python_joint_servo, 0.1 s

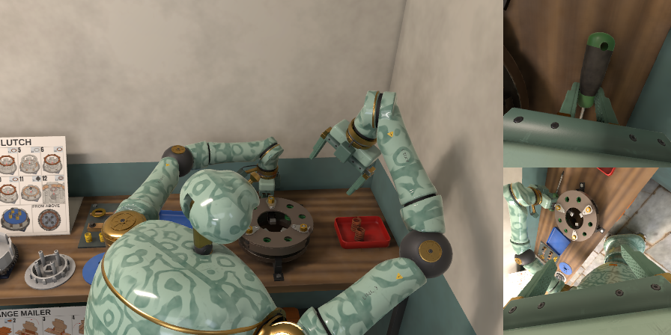R joints 138 27 -69 78 -102 130 22, 492 -80 376, 1 43 -90, 1 -90 -43, 110. L joints 113 31 -102 65 -115 104 -48, 659 253 13, -3 3 -100, 74 67 0, 26. Torso joints 168. Base. Camera -337 -536 991, 64 54 -55, 66 -75 2
right.servo_j([2.407, 0.471, -1.208, 1.363, -1.782, 2.276, 0.381])
right.gripper.move(0.110)
left.servo_j([1.972, 0.543, -1.776, 1.136, -2.013, 1.821, -0.834])
left.gripper.move(0.026)
torso.move(0.168)
base.move(0.000, 0.000, 0.000)

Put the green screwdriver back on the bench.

left.servo_j([1.971, 0.544, -1.775, 1.137, -2.013, 1.821, -0.834])
left.gripper.move(0.000)
